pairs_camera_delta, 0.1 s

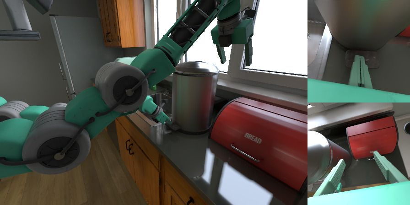R 303 -152 522, 48 64 60, 57 30 -77, 82. L 104 126 832, 65 53 55, 39 39 -83, 0. Base. Camera 491, -3 -92 -39

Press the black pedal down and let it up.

R: position x=+0 y=+0 z=+0 | L: position x=+0 y=+17 z=+8 rotation rx=+0.0 ry=-0.1 rz=+0.2 | base forward=+0 left=+0 turn_left=+0.0
